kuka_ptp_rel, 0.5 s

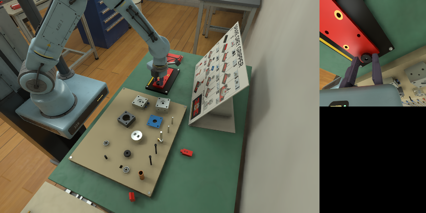R joints -39 37 -6 109 -4 39 136, 463 280 20, 1 0 -100, 90 -44 1, 32. Torso joints 522. Base. Camera 712 -303 602, -26 58 -77, 92 38 -2

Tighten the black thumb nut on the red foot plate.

PTP_REL {A1 5.76, A2 0.32, A3 8.20, A4 -1.19, A5 -8.86, A6 0.56, A7 -16.87}
